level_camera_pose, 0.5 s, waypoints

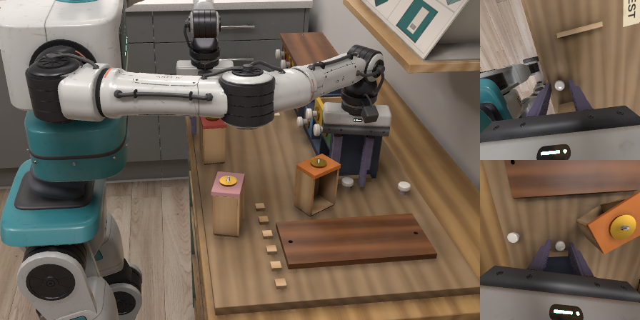R 239 682 1073, 0 100 0, -100 0 8, 46. L -71 682 1293, 0 100 0, 100 0 5, 46. Base. Camera 724, 1 51 86, 100 -2 0
R560670518500600500400500508046 L482670573500600500600500505046 B500500500

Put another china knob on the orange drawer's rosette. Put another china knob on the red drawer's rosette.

R560671518500600500400500508006 L482671573500600500600500503006
